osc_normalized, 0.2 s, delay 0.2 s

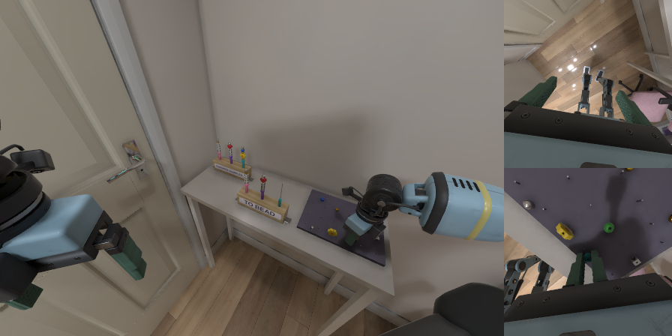R 397 -406 838, 0 0 -100, 27 -96 0, 14. L 329 160 1097, 0 0 -100, 0 -100 0, 110. Base. Camera 193 -22 1338, 78 -20 -60, -25 -97 0

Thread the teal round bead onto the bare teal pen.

[0.136, 0.144, 0.153, -0.002, -0.003, -0.206, 0.83, 0.000, 0.000, 0.000, 0.000, 0.000, 0.000, -1.00, 0.000, 0.000, 0.000]
